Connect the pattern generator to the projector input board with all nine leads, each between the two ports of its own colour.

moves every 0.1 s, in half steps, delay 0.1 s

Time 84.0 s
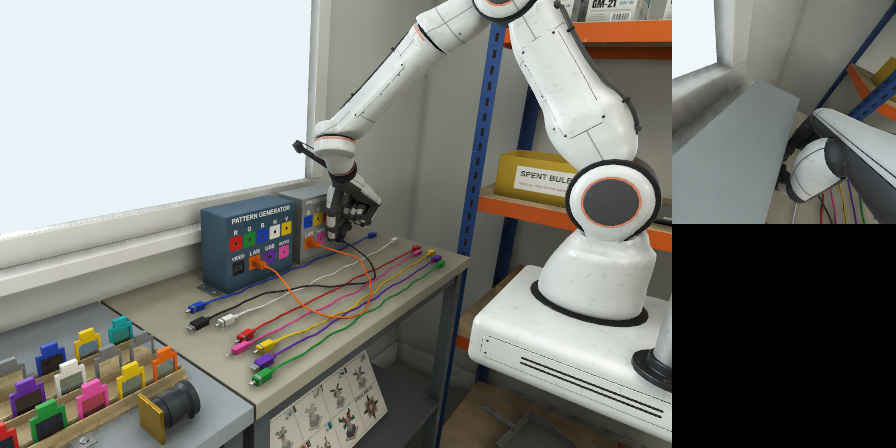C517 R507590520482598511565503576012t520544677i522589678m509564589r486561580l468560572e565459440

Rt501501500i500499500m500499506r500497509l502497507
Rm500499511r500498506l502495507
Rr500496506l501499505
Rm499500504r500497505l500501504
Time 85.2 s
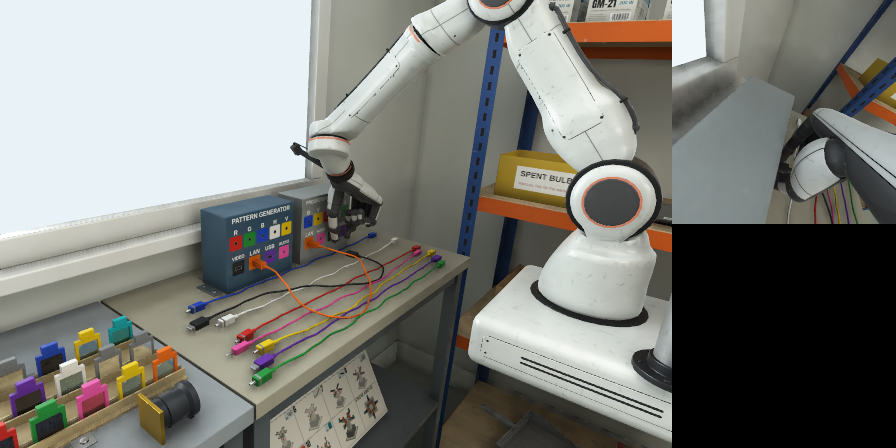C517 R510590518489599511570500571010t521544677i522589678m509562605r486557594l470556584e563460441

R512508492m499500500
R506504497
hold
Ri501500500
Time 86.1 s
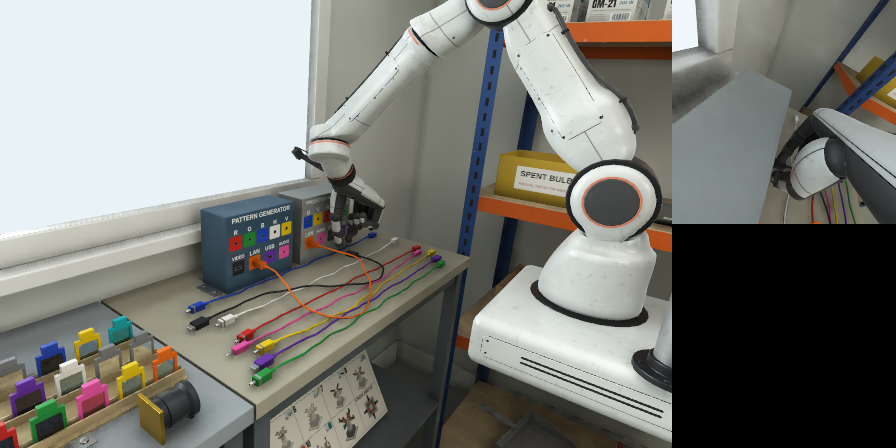C517 R511592517490599510571500570003t521548677i523583679m508562605r486557594l470555584e563460441

Rt500505500i500494500
Rt500505500i500494500
Rt500505500i499495500m501500500
Rt500505500
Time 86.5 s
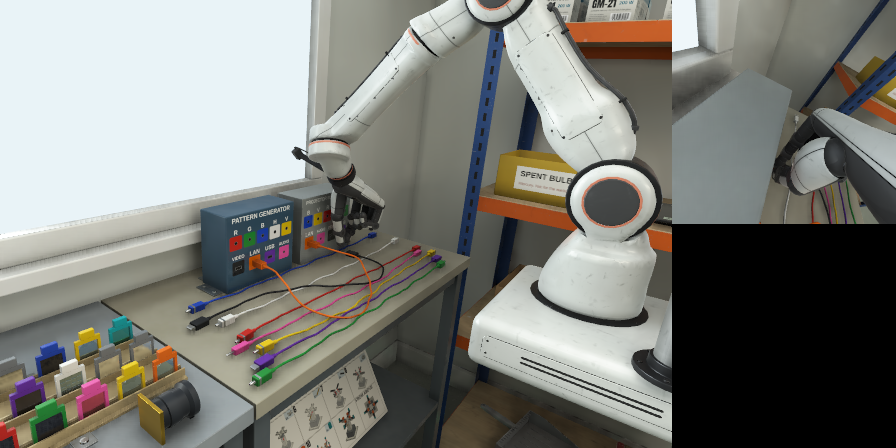C517 R511592517490599510571500570000t521554677i524577679m508562605r486557594l470555584e562460441

Rt500501499i500497499
Rt500507498i501494498m500500499r500500499l500500499
Rt500505499i500497499m500500498r500501498l500500498
Rt500505499i500499500m500500498
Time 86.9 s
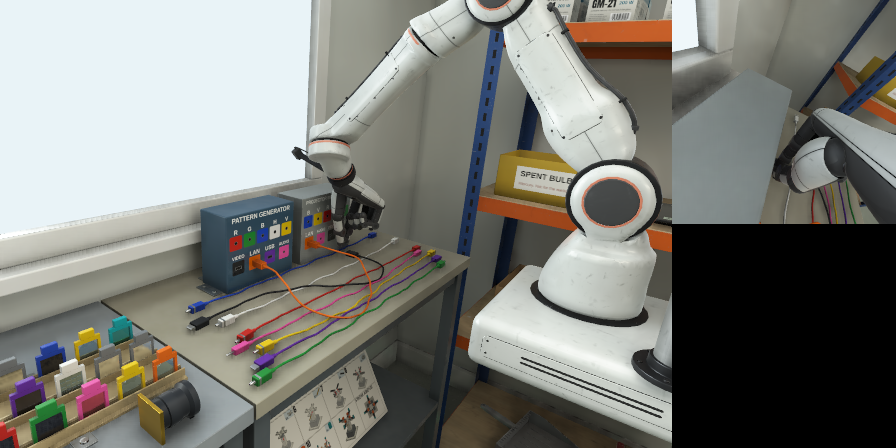C517 R511592517490599510571500570000t521555677i524572678m509562605r486557594l470555584e562460441

Rt500504499i500501500
Rt500504499m500500501l501500501
Rt500505499i501497499m500500499l501500500
R504496499t500506498i501495498m500500497r500500497l500501498
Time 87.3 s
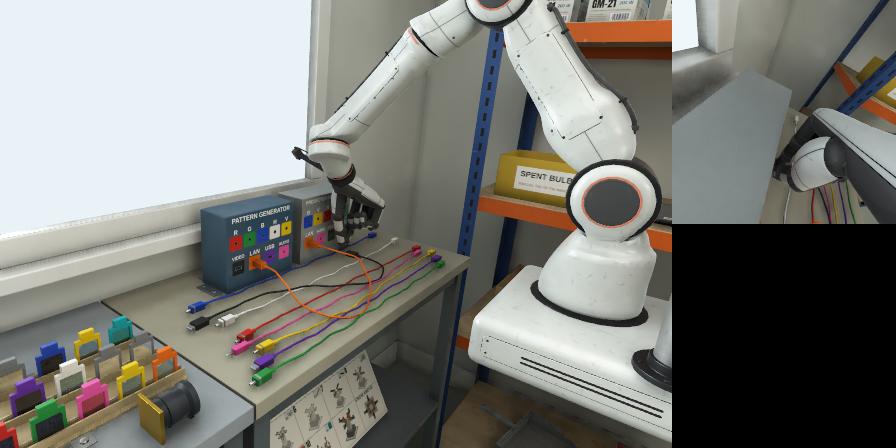C517 R511592517490599510571500570000t521556677i523575679m509562603r486558592l470556583e562460441

R513486493m500500496r500500496l500501497
R523476489499498499500i501495499m500500496r500500496l500501497
R531470493497490497500t501504499i501496499m500500497r500501497l501500498
R535472500497480494500m500500497l501500498
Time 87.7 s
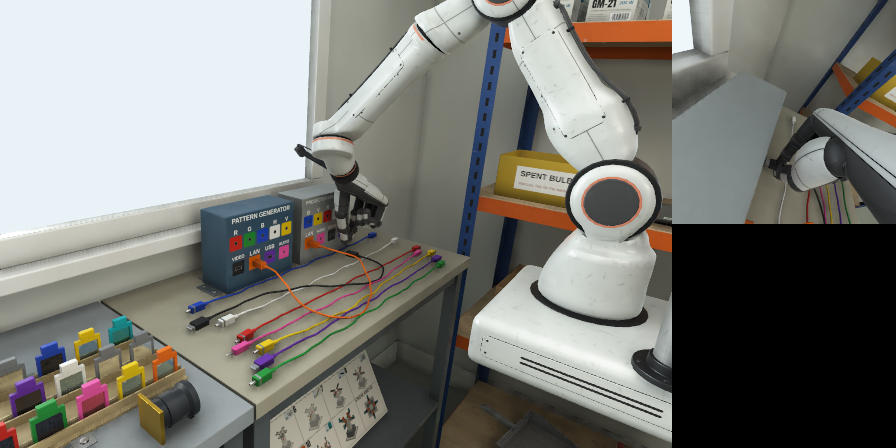C517 R514589516490599510571500571000t521558676i524575679m509562600r486558588l470557580e565458439

R534476504496476493500t500502499i500497499m500500499
R528482504495478494500t500501499i500502500m500500502r500500502l500500502
R521486505496482496500m500500505r500499504l500499504
R514490503499490499500t500503499i500502500m500500505r500499504l500499504
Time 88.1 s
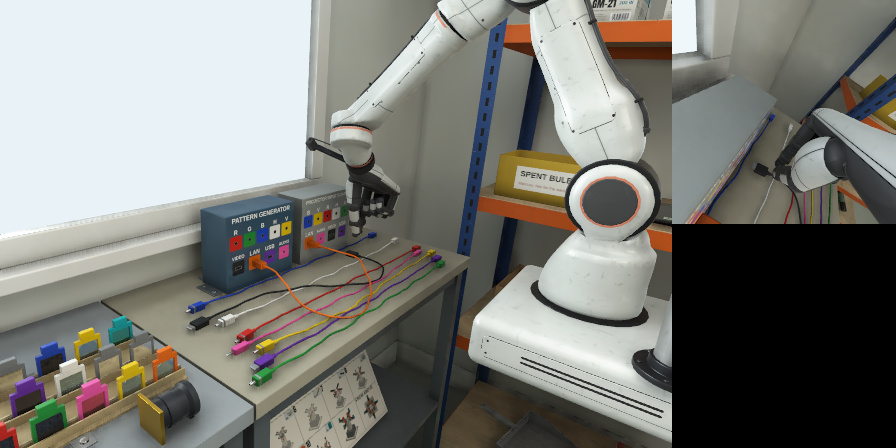C517 R521585516493600505558500581000t521555677i524572678m509562598r486558587l470557579e573453436

R507496499500496500500t500505499i500502500
hold
R500498500
Rt500503499
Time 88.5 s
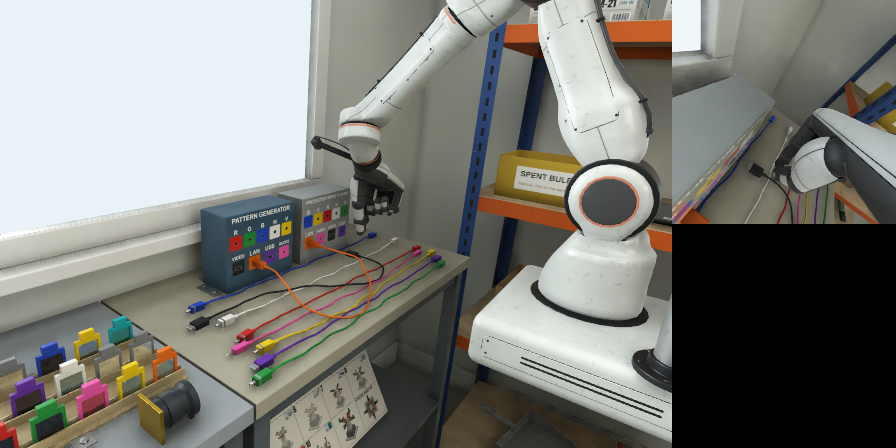C517 R522584516494600504554500584000t521554677i525571678m509562603r486557591l470556583e575452435

Ri499506502r499500501
Rt500500499i499511503
Rt499484503i497528505m500500501
Rt499458504i497546503m500500502r500500501l501500501
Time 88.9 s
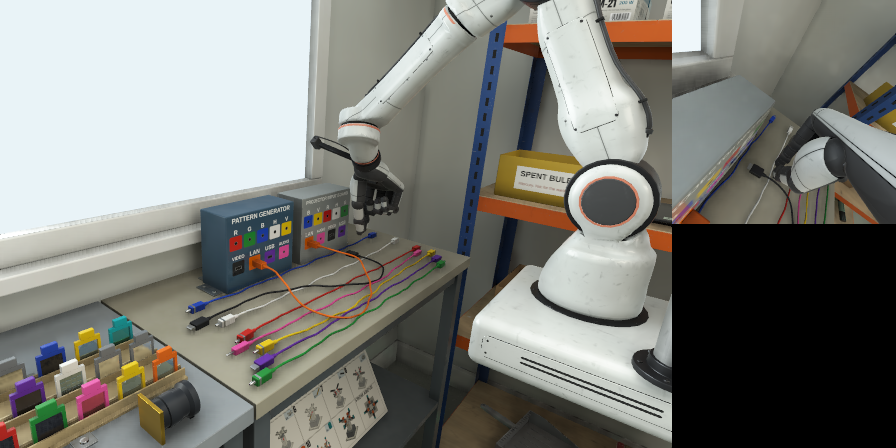C517 R522584517494600504554500584000t521555677i524576679m509562603r486557592l470556583e575452435

Rt501447502i498559497m500500502r500500502
Rt502452497i500543496m500500502l500500501
Rt501465494l500500501
Ri500513496
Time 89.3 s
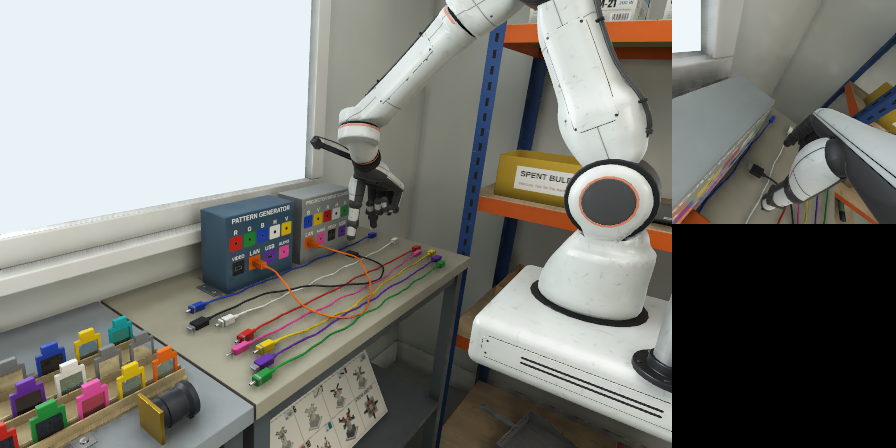C517 R522584517494600504554500584075t521503680i521636680m509562605r486557593l470556584e575452435

hold
hold
Rt500503501i500492502
Rt500509502i500484502
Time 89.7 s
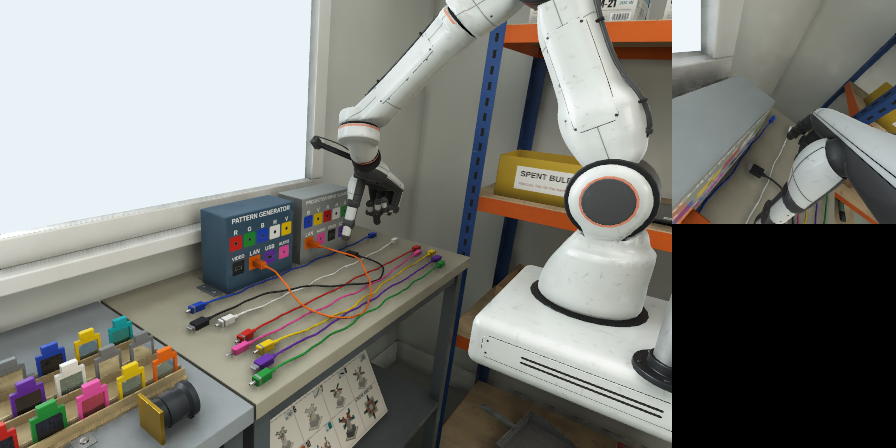C517 R522584517494600504554500584100t521484675i522648676m509562606r486557594l469555584e575452435

Rt500515502i500483502
Rt500514501i500488500
Rt500510500i500490500
Rt500509499i500490499
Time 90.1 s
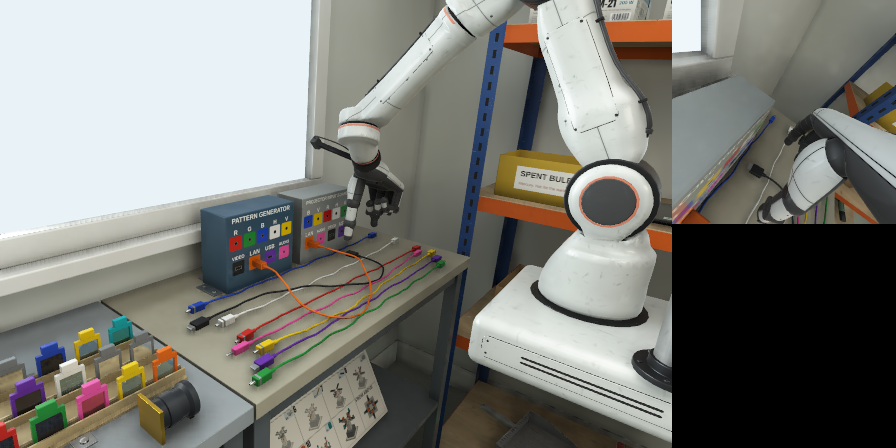C517 R522584517494600504554500584074t522500677i522629678m509562606r486557594l469555584e575452435

Rt500510500i500489500
Rt500510500i500488498
Rt500511500i500487490
Rt500510500i501488484
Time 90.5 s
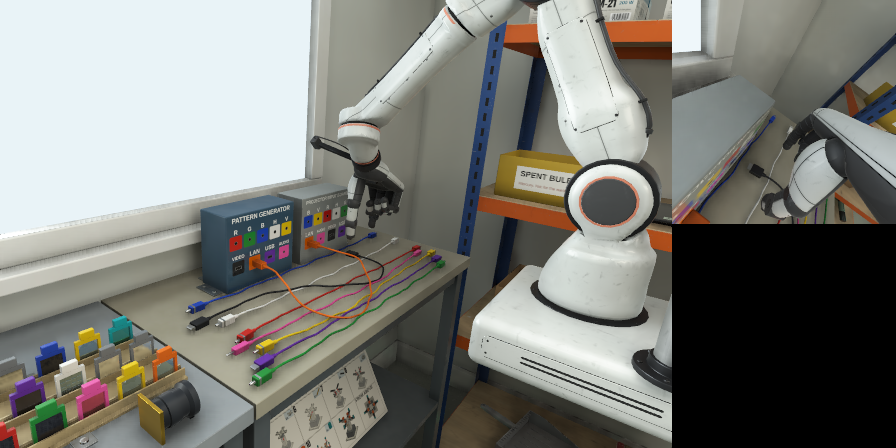C517 R522584517494600504554500584055t522511677i522613677m509562606r486557594l469555584e575452435

Rt500509497i502489481
Rt500509491i502490488
Rt500510483i501490495
Rt501509481i501490500
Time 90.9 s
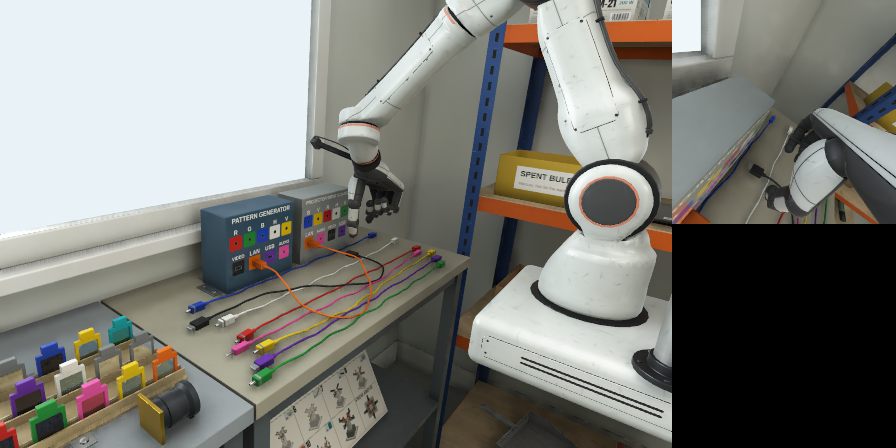C517 R522584517494600504554500584034t522524671i524598657m509562606r486557594l469555584e575452435

Rt501510486i501490500
Rt502510494i501494500
Rt501509498i500496499
Rt501506500i500498500
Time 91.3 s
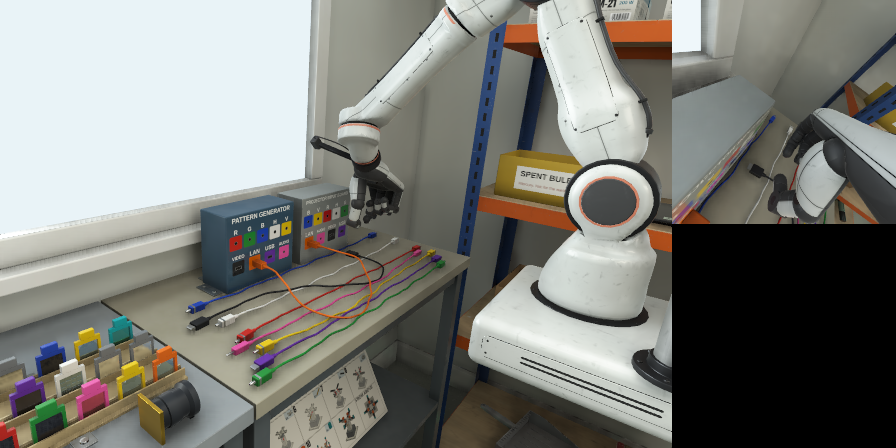C517 R522584517494600504554500584018t523536655i525588657m509562605r486557594l469555584e575452435

Rt500505500
hold
Rt500504500
Rt500504500
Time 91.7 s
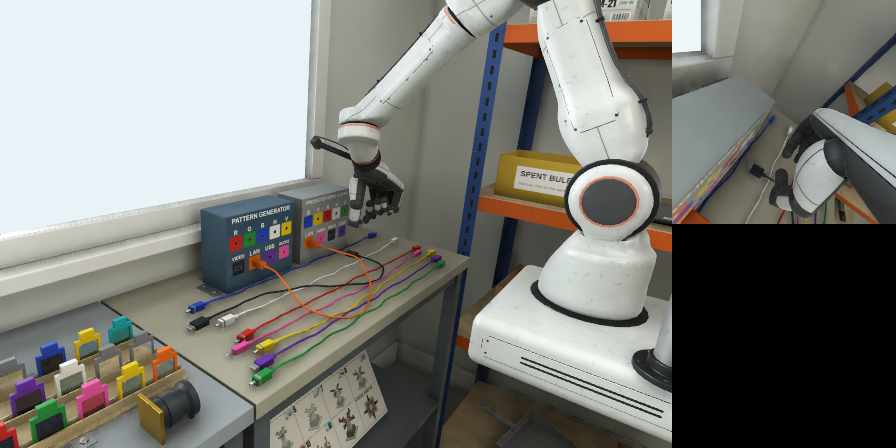C517 R522584517494600504554500584010t524543655i525587657m509562605r486557594l469555584e575452435

Rt500499500
Rt501503498i501495498m500500498r500500499l501500499
Rt500502500i500499500m500501500r500500501l501500500
Rt501505499i501496498m500500499r500500499l501500499
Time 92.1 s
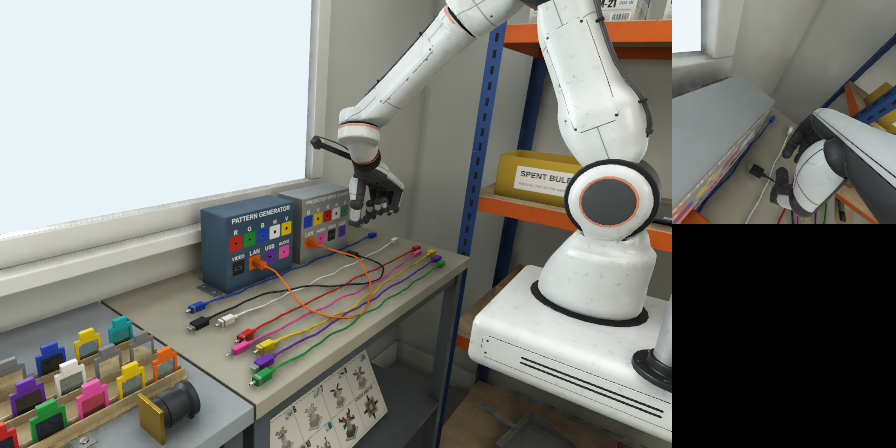C517 R522584517494600504554500584008t524545654i525586657m509561605r486557594l470555584e575452435

Rt500501501i500502501m500500501r500500501l500500501
Ri500501500m500500501
hold
R503502500
R503514500
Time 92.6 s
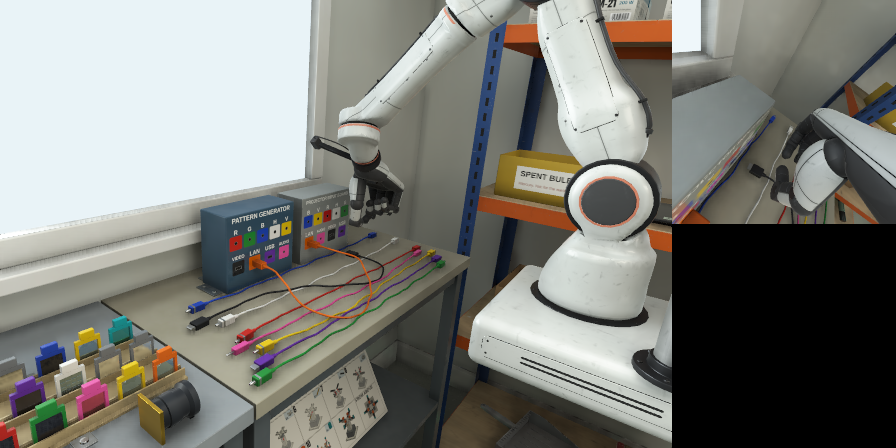C517 R522584517494600504554500584005t525548655i526586656m509562605r486557594l469555585e575452436

R501528501
R501540501
R500544503
R501538501500500500500
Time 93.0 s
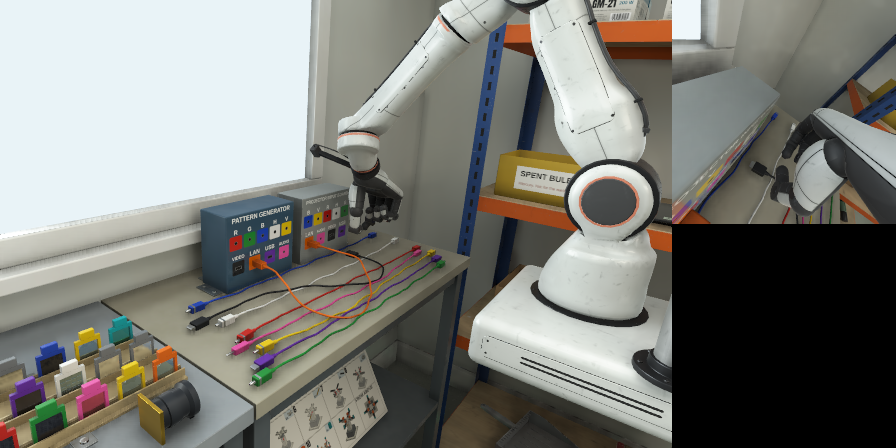C517 R522591517494600504554500584005t525548655i526586656m509562605r486557594l469555585e571455439

R500526500
R501512499
hold
hold
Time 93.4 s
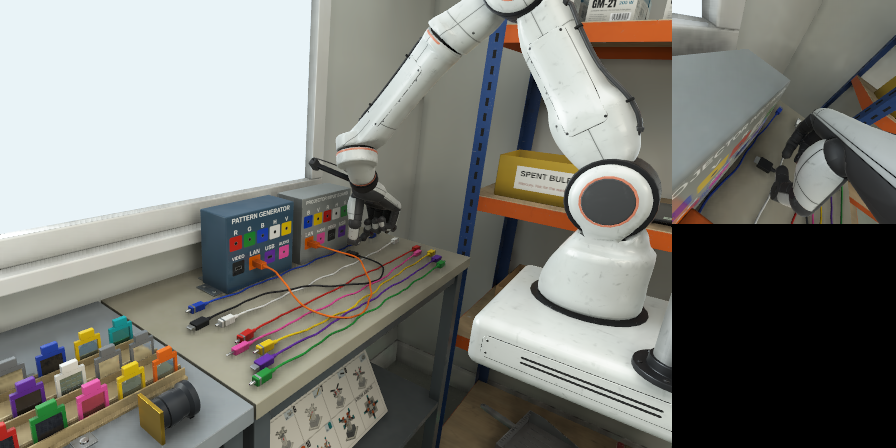C517 R522596517494600504554500584005t525548655i526586656m509562605r486557594l469555585e569457441

hold
hold
R500510500
R500524500500502500500
R500532500
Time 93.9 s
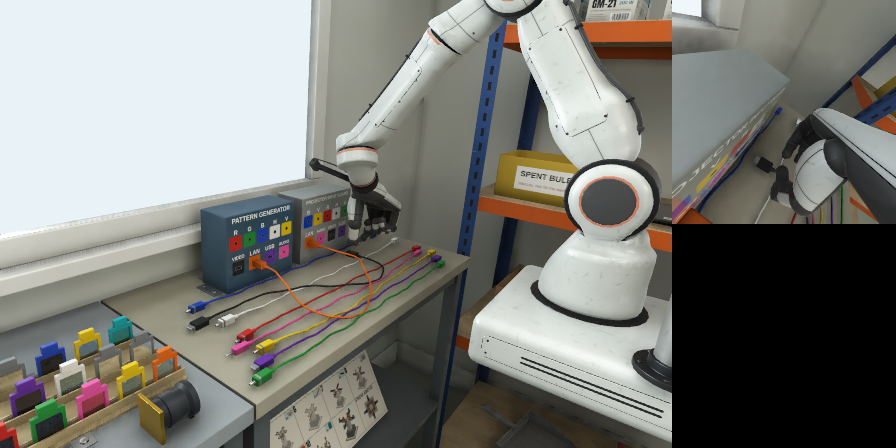C517 R522597517494600504554500584005t525548655i526586656m509562605r486557594l469555585e568457441

R499534499500502500500
R499528499
R500520500500502500500
R501512499
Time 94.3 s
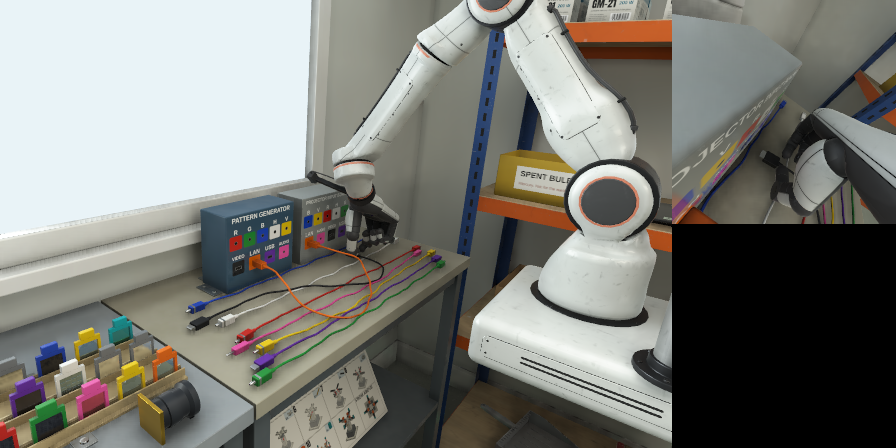C517 R521604517494600504555500583005t525548655i526586656m509562605r486557594l469555585e564461444

R501510499
R501508499
R503508500
hold
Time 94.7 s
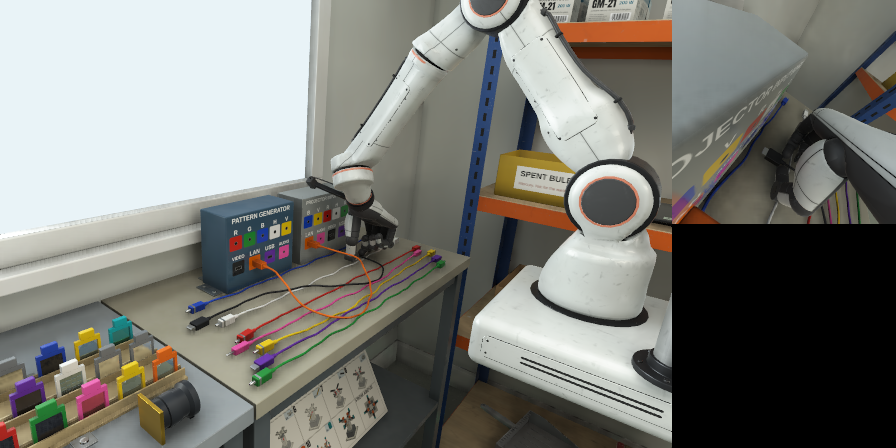C517 R521607517494600504556500583005t525548655i526586656m509562605r486557594l469555585e562462445

hold
hold
Rt500505500i500496500
hold
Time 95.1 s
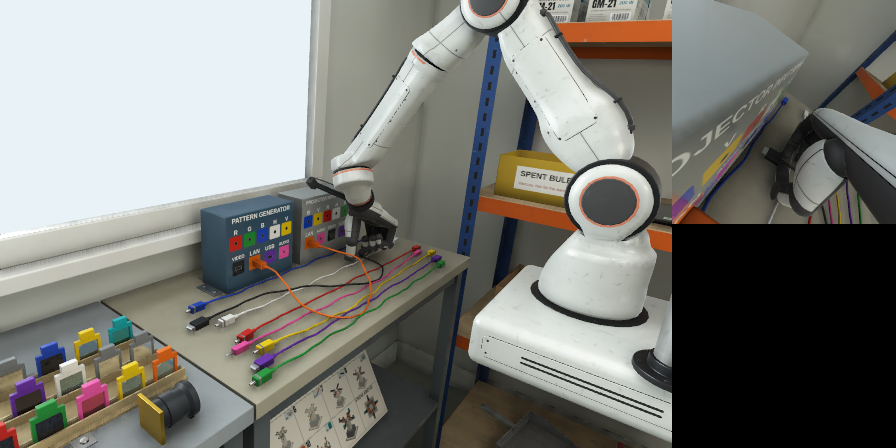C517 R521607517494600504556500583005t524548654i526585656m509562605r486557594l469555585e562462445

hold
R501502499t500503501i500496501
hold
Rt500502501i500496501
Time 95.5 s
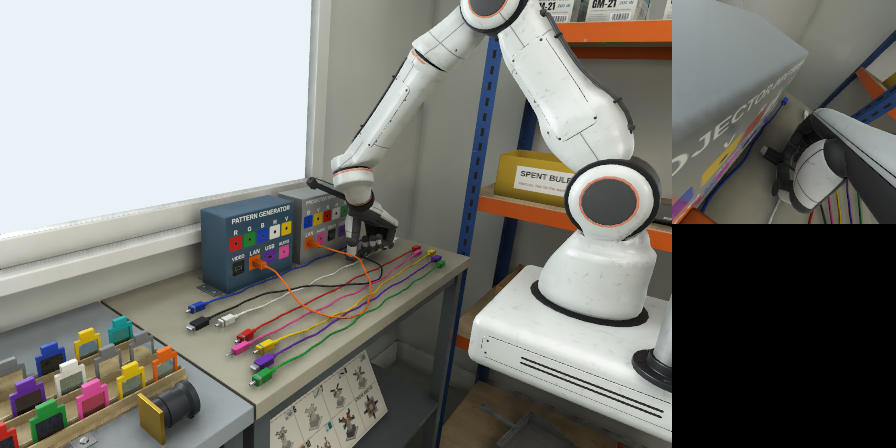C517 R521607517494600504556500583000t524553654i526581656m509562605r486557594l469555585e562462445

Rt500503500i501495500
Rt500504500
Rt500499500i499500500
Rt500502499i500498499m500500499r500500499l501500499
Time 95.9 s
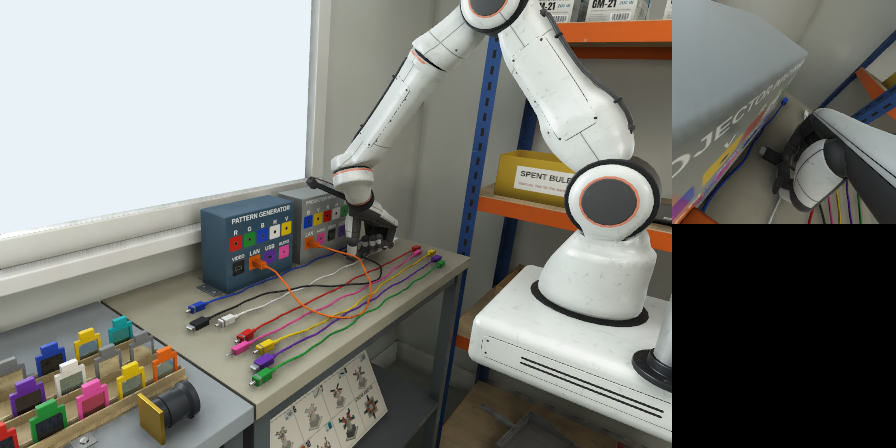C517 R521607517494600504556500583000t524555655i527577657m509562605r486557594l469555585e562462445

Rt501504498i501495498m500500496r500500496l501500496
Rt501506497i501494497m500499495
Rm500500495r500500496l501501496
Ri501495498m500500495r500500496l501501496
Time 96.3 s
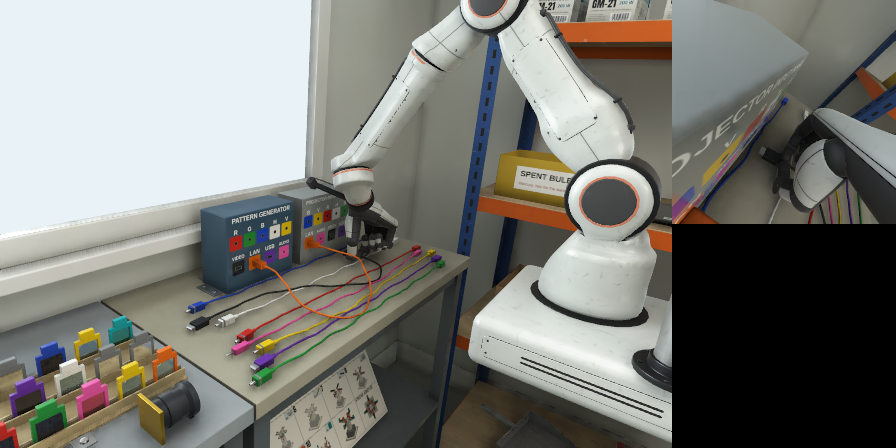C517 R521607517494600504556500583000t525555654i527577656m509562602r486557591l470556582e562462445

Rm500500496r500500496
Rm500500496r500501496l501501497
Rm500500496r500501496l500501497
R501496499
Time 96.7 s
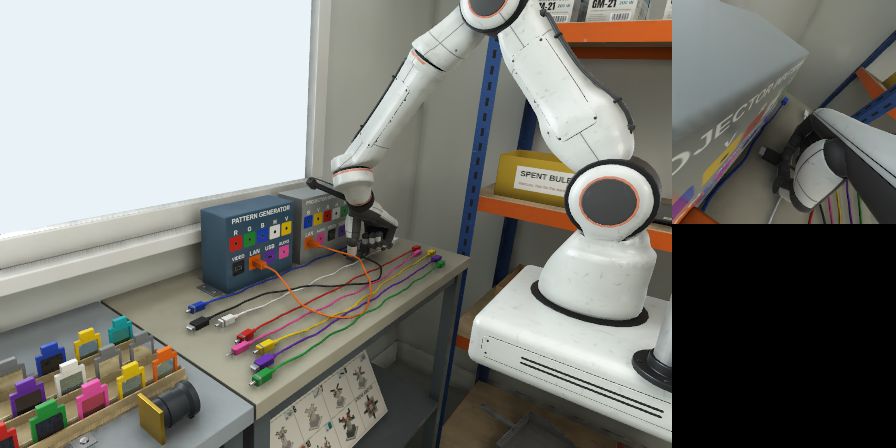C517 R521607517494600504556500583000t525555654i527576656m509562596r486557586l470557578e562462445

R503486497m500500496r500501496l500501497
R504476496501500501500
R503470494m500501497r499501497l500501497
R499470487503502503500
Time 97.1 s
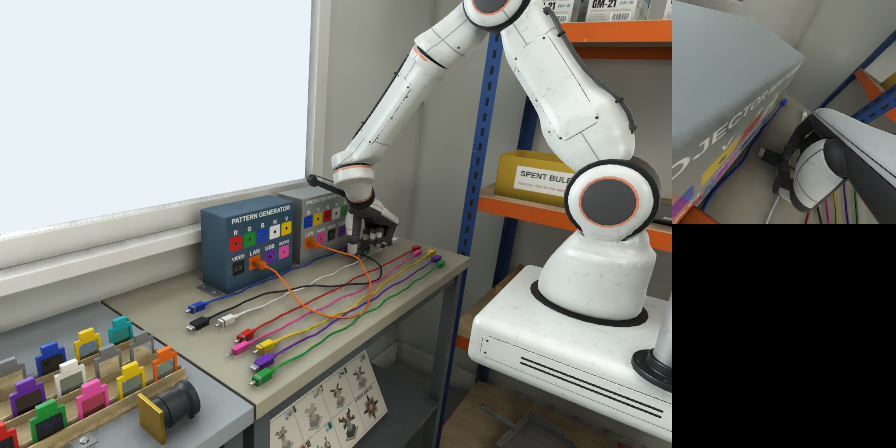C517 R522605517494600504556500583000t525555654i527576656m509562592r486558582l470558574e564461444

R494468481504504507500m500502498r499502498l500501499
R489470477505506509500
R491476478505506509500
R493486487
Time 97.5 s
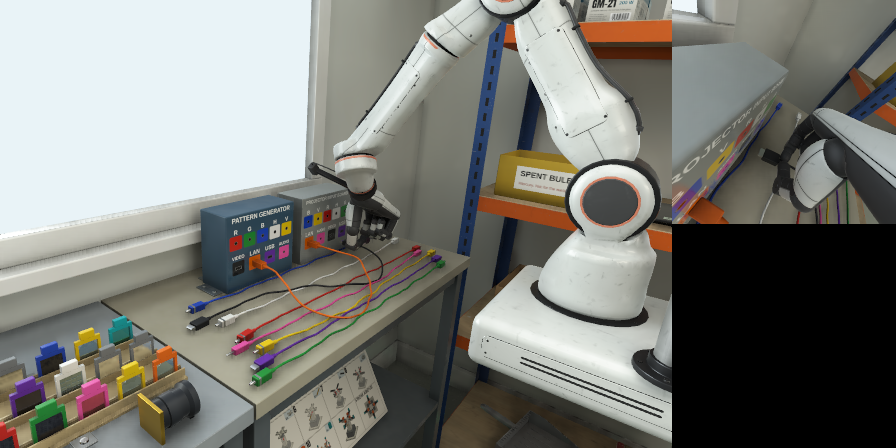C517 R520598513490599508558500581000t525555654i527576656m509564589r485560580l469559572e567457439

R499494496501500501500
hold
hold
hold
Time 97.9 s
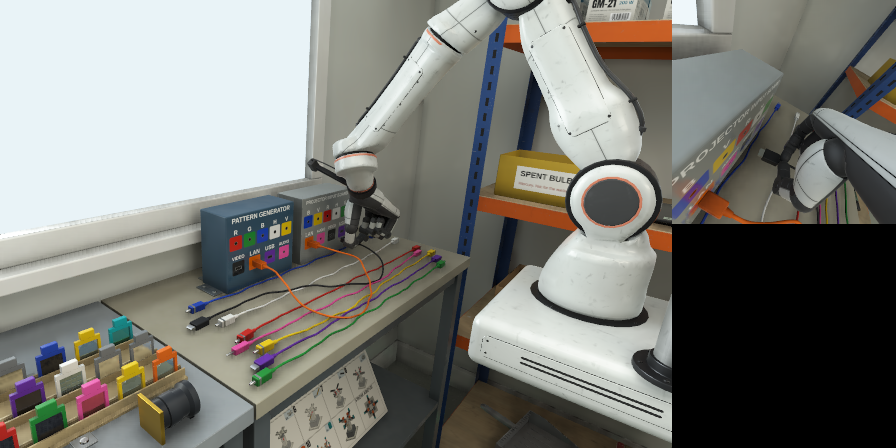C517 R519597512488599510559500580000t525555654i527576656m509564589r485560580l469559572e568456438

R494496505500504500500
R484496512500508500500
R480496516500510500500
R480498516500510500500
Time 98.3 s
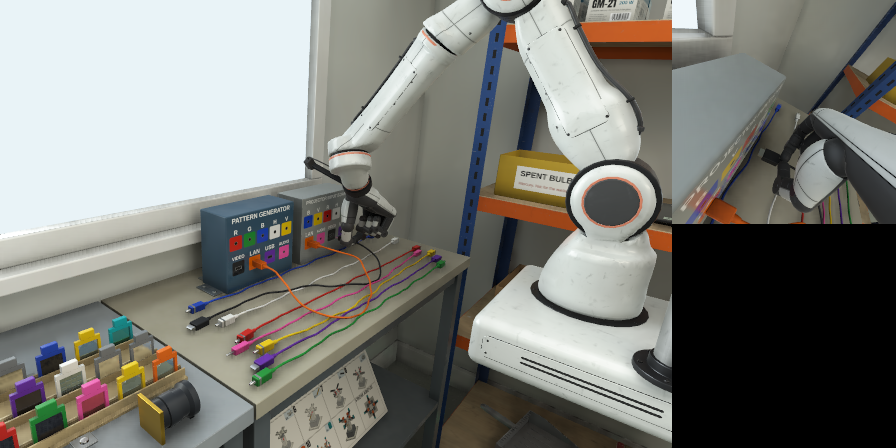C517 R516596514488599510563499577000t525555654i527576656m509564589r485560580l469559572e565458439

R485498514500508500500
R491498508
R494498505
R496498504
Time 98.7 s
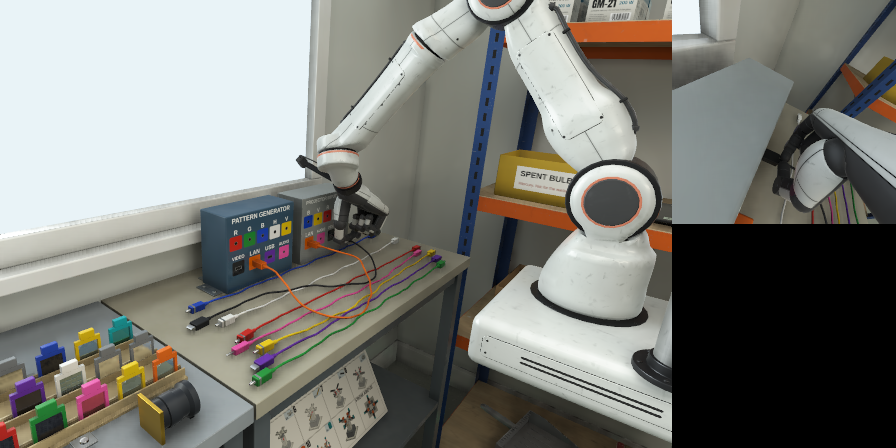C517 R513596516489599510566499575000t525555654i527576656m509564589r485560580l469559572e563460441

R494498505t500504499i500497498r500501500
R494498505t501503499m500499503r500500502l501499502
R496498504
Rm500499505r500499503l501499503
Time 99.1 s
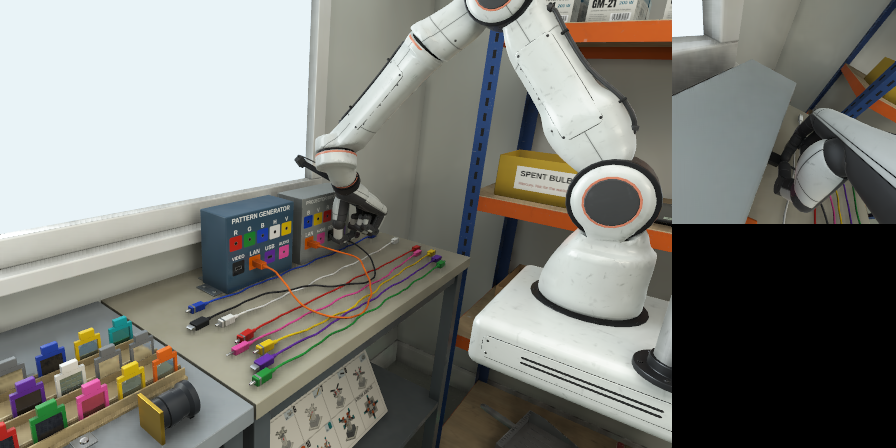C517 R512596517489599511566499575000t523556654i526577656m509563590r486560581l469559573e562460441

R497496503
hold
hold
hold
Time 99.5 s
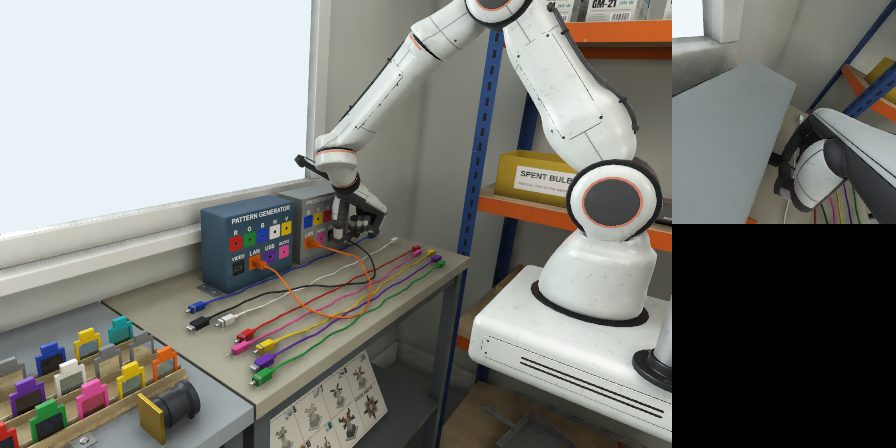C517 R512596517489599511566499575000t523556654i526577656m509563594r486559583l469558576e562460441

R506498495m500500501r500500501l501499501
R516498488
R526498481t501503499
R531498477i500498499m500500499r500501499l500500499
R526498478t500502500i500498500
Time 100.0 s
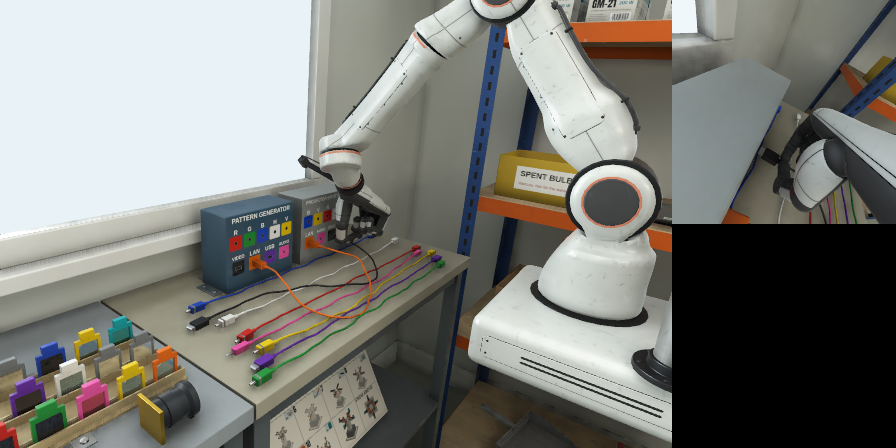C517 R516596514489599511566499575000t524556654i526576656m509562595r486559584l470557576e565458439

R520500484t500502499r500500499
R513500491i500498499l501500500
hold
Rm500500501r500500501l501500501
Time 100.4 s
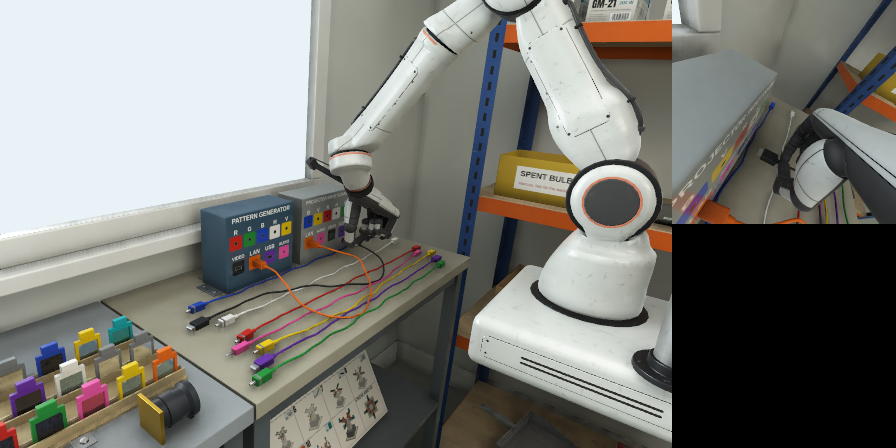C517 R519596512489599511566499575000t524556654i526576656m510562594r486559583l469557575e567457438

hold
R501498501
R494496508500498500500
R487496515500496500500
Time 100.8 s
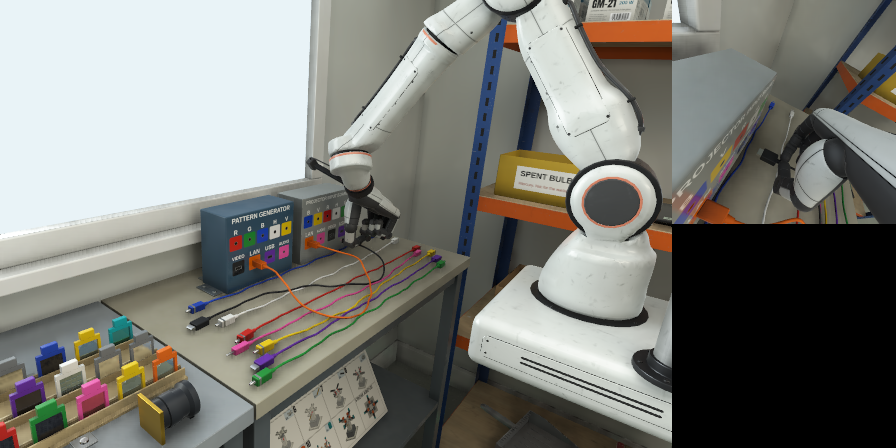C517 R519596512489599511566499575000t524556654i526576656m510562594r486559584l470557576e567457438

R481496521500494500500
R479496522501492501500
R484496515
R490496510
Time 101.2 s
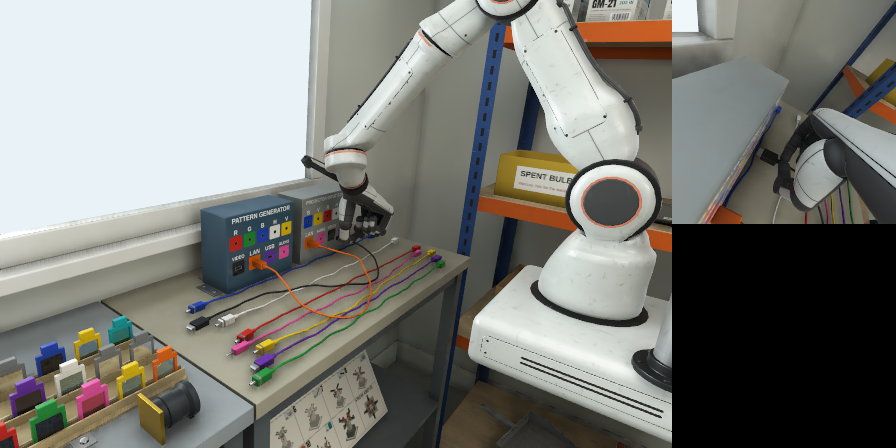C517 R515596516488599510563499578000t524556654i526576656m510562594r486559584l470557576e565458440

R493498507
R494498505
R493498504
R493496504t501503499i501497499
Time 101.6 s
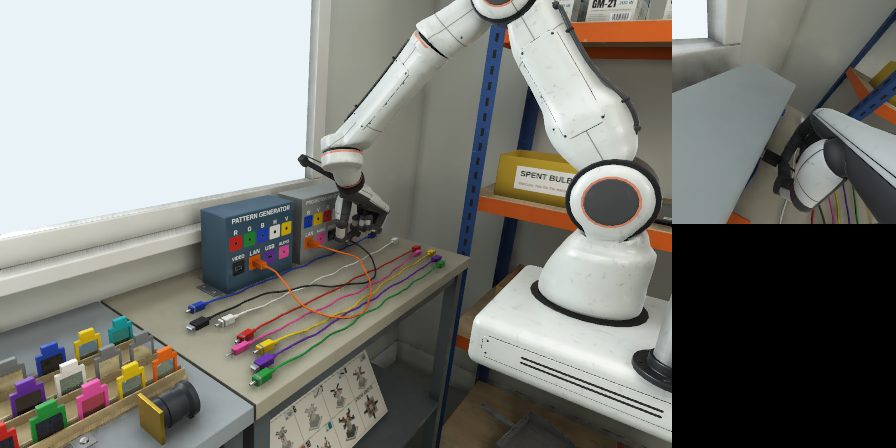C517 R513596518488599510562499578000t524556654i526576656m510562595r486559584l470557576e564459441

R494496505499498501500i500496499m500500499r499500499
Rt502504498i501495498m500501498r499501498l500501498
Rt502505498m500501497r500501497
Ri501494497m500501497r500501497l500501497
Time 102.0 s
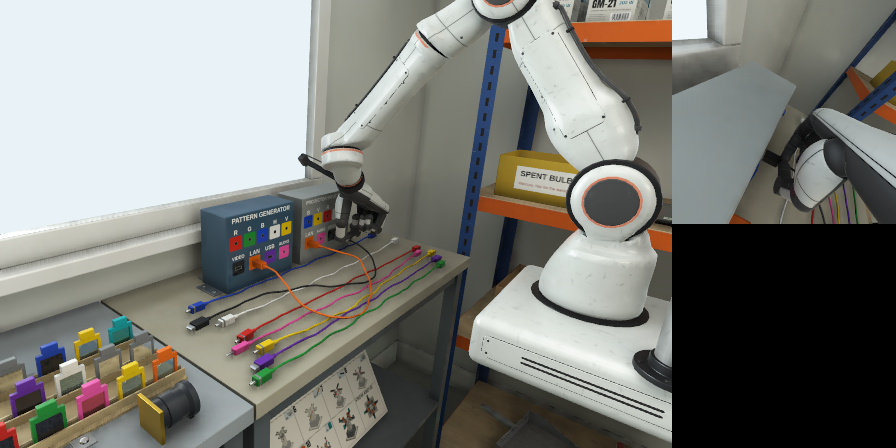C517 R513595518488599510562500578000t524556655i526576657m510563594r486559584l469558576e564459441

R493498504t502506497m500501497r500501497l500501498
hold
R494498503
R502498496
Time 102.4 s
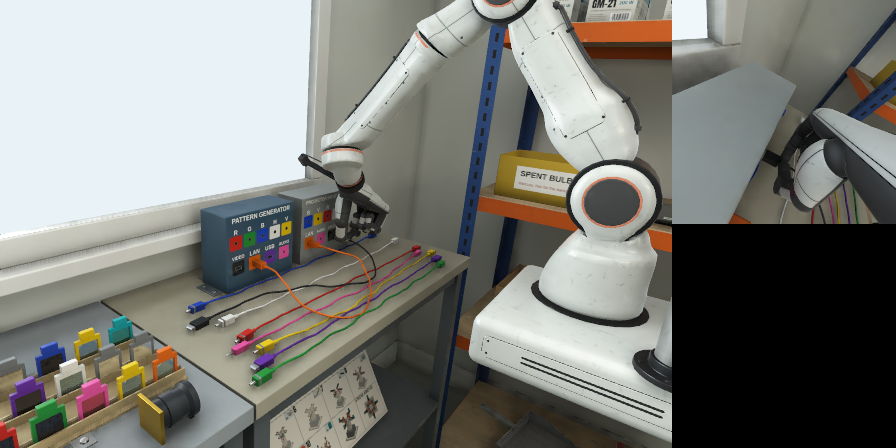C517 R513595518488599510562500578000t524556655i526576657m510564590r486561580l469559573e565459441

R512498489
R525500480
R533498474t501504498i501496498l501500499
R531498477t500503499i500497499m499499501l501500501
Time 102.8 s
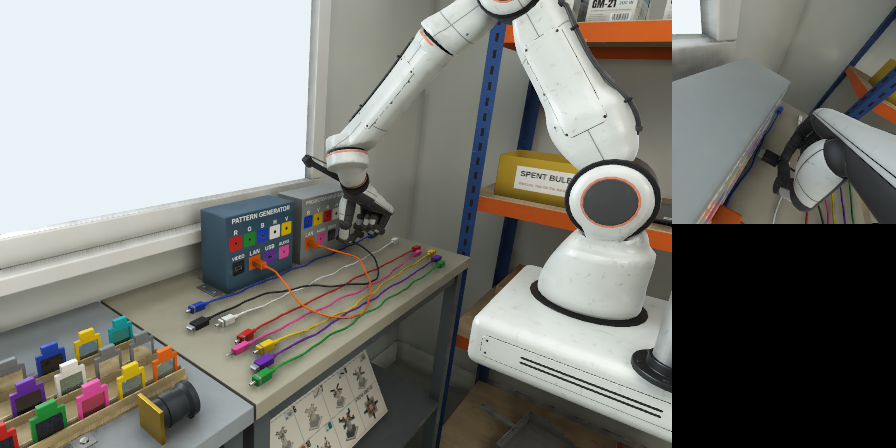C517 R516596515487599510562500579000t524556655i526576656m510564590r486561580l469559573e566458439

R520498484m499499502r500499502l501499502
R512498492m500499503r500499503l501499503
Rm500499503r500499503
Rm500500503l501499502
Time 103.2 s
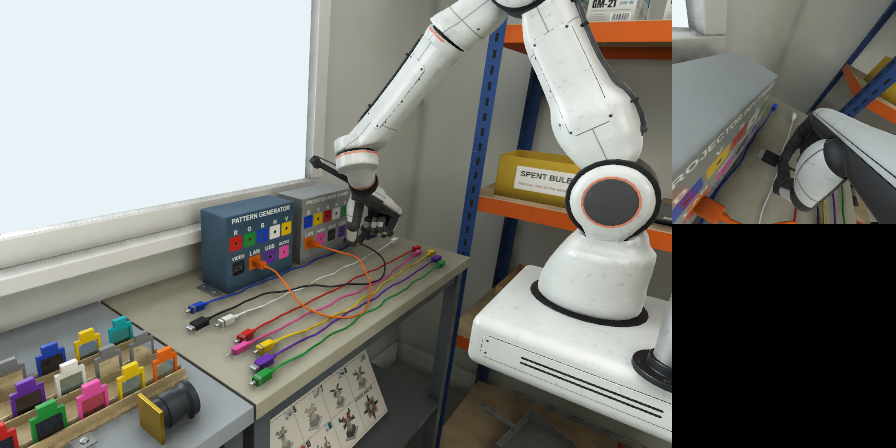C517 R520595512487599510562500579000t524556655i526576657m509563592r486560583l469558575e569455437

hold
R500500500
R493502507
R484502515
